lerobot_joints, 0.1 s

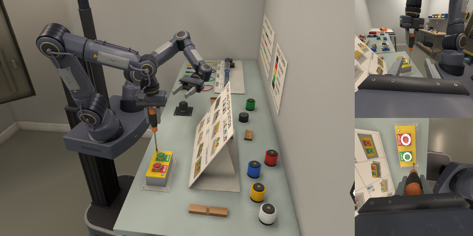R joints -10 2 4 113 -21 71 -81, 347 -207 215, 0 0 -100, -98 -21 0, 32. L joints 47 54 64 108 23 54 73, 386 12 230, -25 -97 -8, -97 25 0, 56. Torso joints 520. Base. Camera 757 -1015 769, -31 80 -52, 94 33 -4
{"right_j1.pos": -9.7, "right_j2.pos": 1.8, "right_j3.pos": 3.7, "right_j4.pos": 113.2, "right_j5.pos": -20.6, "right_j6.pos": 70.9, "right_j7.pos": -81.1, "right_grip.pos": 29, "left_j1.pos": 46.7, "left_j2.pos": 54.3, "left_j3.pos": 63.9, "left_j4.pos": 108.3, "left_j5.pos": 22.8, "left_j6.pos": 54.2, "left_j7.pos": 72.5, "left_grip.pos": 51, "t1.pos": 520.1, "forward.pos": 0.0, "left.pos": 0.0, "turn_left.pos": 0.0}

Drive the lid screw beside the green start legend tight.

{"right_j1.pos": -10.0, "right_j2.pos": 2.4, "right_j3.pos": 3.2, "right_j4.pos": 113.2, "right_j5.pos": -20.9, "right_j6.pos": 70.7, "right_j7.pos": -55.6, "right_grip.pos": 0, "left_j1.pos": 46.7, "left_j2.pos": 54.2, "left_j3.pos": 63.9, "left_j4.pos": 108.3, "left_j5.pos": 22.8, "left_j6.pos": 54.2, "left_j7.pos": 72.6, "left_grip.pos": 51, "t1.pos": 519.9, "forward.pos": 0.0, "left.pos": -0.1, "turn_left.pos": 0.0}
